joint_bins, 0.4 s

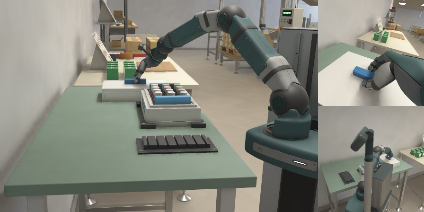R joints 91 39 75 18 45, 86 -744 81, 43 -30 -85, -58 -82 0, 35, tips 15 22 125, 21 72 125, 4 72 125. Torso joints 492. Base. Camera 1095 561 393, -64 -72 -26, -75 66 2

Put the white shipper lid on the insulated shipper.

128 128 128 128 128 65 128 133 128 128 125 128 128 124 128 128 128 128 128
